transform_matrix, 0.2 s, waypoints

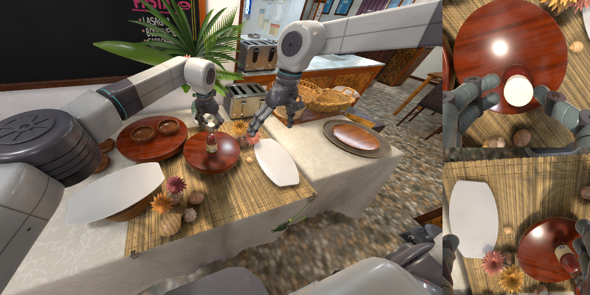R 468 -318 344, 0 0 -100, 0 100 0, 126, tips 0 -75 146, 12 74 147, -12 74 147. L 656 -155 254, 19 -16 -97, -65 -76 0, 37, tips 0 28 144, 12 -26 147, -12 -26 146. Camera 140 -29 636, 68 -24 -70, -30 -95 3
right matrix: -1.000 0.001 -0.002 0.468 0.001 1.000 0.002 -0.318 0.002 0.002 -1.000 0.344; gripper: 0.126; thumb: 0.000 -0.075 0.146; index: 0.012 0.074 0.147; middle: -0.012 0.074 0.147
left matrix: 0.740 -0.645 0.188 0.656 -0.626 -0.764 -0.157 -0.155 0.245 -0.002 -0.969 0.254; gripper: 0.037; thumb: 0.000 0.028 0.144; index: 0.012 -0.026 0.147; middle: -0.012 -0.026 0.146

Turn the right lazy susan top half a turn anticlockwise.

right matrix: -1.000 0.001 -0.001 0.467 0.001 1.000 0.001 -0.318 0.001 0.001 -1.000 0.344
left matrix: 0.736 -0.645 0.203 0.662 -0.621 -0.764 -0.174 -0.151 0.268 0.002 -0.963 0.282; gripper: 0.045; thumb: 0.000 0.032 0.145; index: 0.012 -0.030 0.146; middle: -0.012 -0.030 0.146
